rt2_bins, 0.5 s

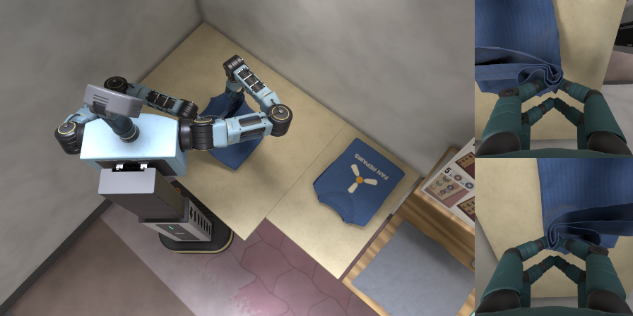R 412 -317 191, 4 4 -100, -72 69 0, 1, tips 18 -8 127, 19 10 127, -19 5 127, -19 -5 127. L 218 -142 190, 4 4 -100, -72 69 0, 1, tips 19 6 127, 19 -11 127, -19 -5 127, -19 5 127. Base. Camera -433 -469 1700, 33 9 -94, 1 -100 -9

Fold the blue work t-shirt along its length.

0 128 128 128 128 128 128 255 128 128 128 128 128 128 128 128 128 128 128 128 127 127 128 128 128 128 255 128 128 128 128 128 128 128 128 128 128 128 128 128 128 128
